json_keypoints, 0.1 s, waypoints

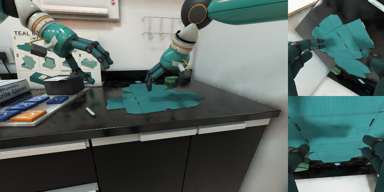R 612 -100 72, 52 17 -84, -24 97 5, 92, tips 0 -56 146, 12 54 147, -12 54 147. L 564 115 130, 10 -69 -72, 48 66 -57, 87, tips 0 54 146, 12 -51 147, -12 -51 147. Base. Head -3 20. Camera 201 -5 181, 94 -5 -34, -6 -100 0
{"right": {"points": [549.9, -120.3, 172.0, 626.0, -154.2, 69.0, 598.5, -45.3, 74.1], "thumb": [0.0, -55.9, 145.6], "index": [11.5, 53.6, 146.8], "middle": [-11.5, 53.6, 146.8]}, "left": {"points": [551.8, 198.0, 215.5, 589.9, 150.7, 99.0, 538.4, 79.4, 160.5], "thumb": [0.0, 53.8, 145.7], "index": [11.5, -50.5, 146.7], "middle": [-11.5, -50.7, 146.7]}, "base": [0.0, 0.0, 0.000], "head": [-0.058, 0.351]}

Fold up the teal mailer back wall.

{"right": {"points": [562.4, -115.2, 145.2, 633.6, -146.1, 39.4, 608.8, -43.0, 45.9], "thumb": [0.0, -53.6, 145.6], "index": [11.5, 50.8, 146.9], "middle": [-11.5, 50.8, 146.9]}, "left": {"points": [550.8, 197.9, 215.6, 587.4, 148.0, 101.6, 540.5, 82.0, 158.3], "thumb": [0.0, 49.6, 145.7], "index": [11.5, -46.1, 146.7], "middle": [-11.5, -46.2, 146.7]}, "base": [-0.2, -0.2, 0.000], "head": [-0.053, 0.351]}
